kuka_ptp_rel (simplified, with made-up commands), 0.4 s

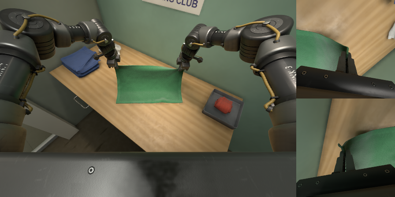R joints 95 17 -121 63 -54 4 51, 715 -229 1000, 30 -1 -95, -95 0 -30, 4. L joints 97 16 -122 63 -55 5 52, 717 219 1020, 31 1 -95, 95 0 31, 3. Torso joints 850. Base. Head 0 57. Camera 120 0 1533, 54 0 -84, 0 -100 0

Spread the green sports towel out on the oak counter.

R: PTP_REL {A1 -0.63, A2 0.65, A3 0.37, A4 0.23, A5 4.47, A6 -5.88, A7 -0.48}
R: GRIP(1.3)
L: PTP_REL {A1 -0.55, A2 0.76, A3 0.39, A4 0.55, A5 4.34, A6 -6.19, A7 -0.27}
L: GRIP(2.8)
